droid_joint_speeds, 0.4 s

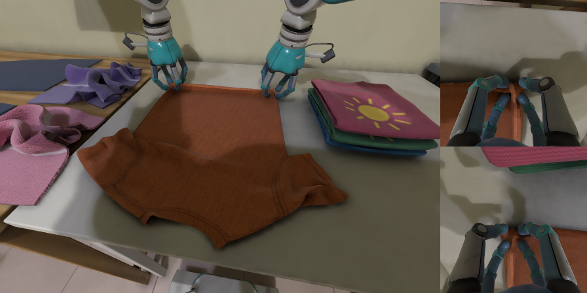R joints 78 18 -80 52 -103 66 96, 599 -68 23, 20 7 -98, -71 70 -10, 26, tips 0 -21 122, 18 0 122, 0 19 122, -19 0 122. L joints 81 37 -94 64 -91 60 90, 600 218 21, 17 2 -99, 70 71 13, 26, tips 0 20 123, 19 0 122, 0 -19 122, -20 0 122. Torso joints 409. Base. Head 9 46. Camera 157 12 242, 69 10 -72, 15 -99 0

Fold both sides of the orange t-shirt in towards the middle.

[0.00, 0.00, 0.00, -0.01, 0.00, 0.00, -0.01, 0.63, 0.000, 0.000, 0.002, 0.000, 0.000, 0.001, 0.000, -0.003, 0.001, 0.002, 0.000, 0.002, 0.00, -0.01, 0.00, -0.02, 0.01, 0.00, -0.02, 0.63, 0.000, 0.000, 0.000, 0.000, 0.000, 0.002, 0.000, 0.000, 0.001, 0.001, 0.000, -0.001, 0.000, 0.000, 0.000, 0.000, 0.00, 0.00]
